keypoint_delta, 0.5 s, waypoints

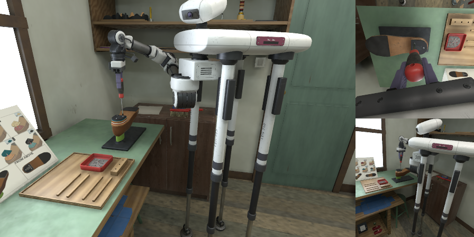R -290 194 1000, -3 100 1, 7 1 -100, 31. Base. Camera 521, 1 35 94, 100 -2 0

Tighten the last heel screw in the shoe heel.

R498502499545501473461500539 B500500500
